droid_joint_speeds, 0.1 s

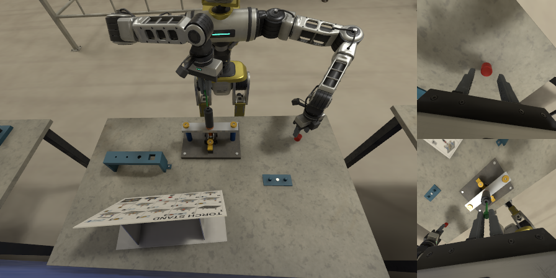R joints 118 22 -93 91 -64 97 96, 415 -52 336, 0 0 -100, -43 -90 0, 12. L joints 79 72 -97 104 -98 74 -122, 402 367 58, 0 0 -100, -42 91 0, 51. Torso joints 466. Base. Camera 915 9 800, -54 -8 -84, -4 100 -7

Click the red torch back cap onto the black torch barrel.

[-0.09, -0.01, -0.05, 0.03, -0.08, -0.09, 0.01, 1.00, -0.19, -0.10, -0.06, -0.17, -0.09, -0.23, -0.04, 0.54, -0.001, 0.000, 0.000, 0.00]
